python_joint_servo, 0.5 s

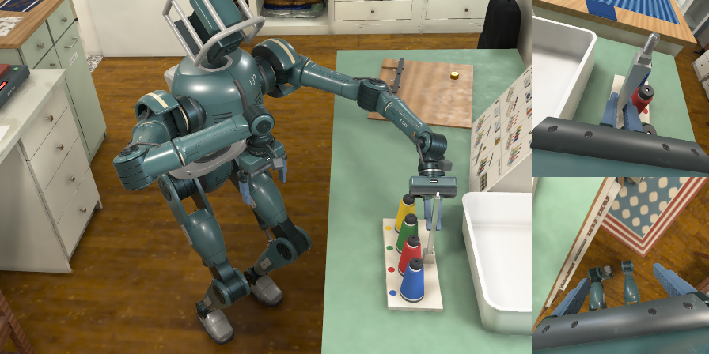R joints 111 41 -89 111 -70 98 -108, 392 -140 209, 0 0 -100, 0 -100 0, 110. L joints 82 23 -75 49 -78 46 -33, 735 109 140, 54 -59 -60, -74 -68 -1, 11. Torso joints 307. Base. Camera 1292 -829 1168, -61 47 -63, 65 75 -7
right.servo_j([1.934, 0.709, -1.554, 1.937, -1.220, 1.705, -1.887])
right.gripper.move(0.110)
left.servo_j([1.433, 0.409, -1.303, 0.855, -1.360, 0.811, -0.579])
left.gripper.move(0.011)
torso.move(0.307)
base.move(0.000, 0.000, 0.000)

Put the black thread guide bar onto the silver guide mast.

left.servo_j([1.435, 0.410, -1.308, 0.858, -1.366, 0.810, -0.576])
left.gripper.move(0.034)
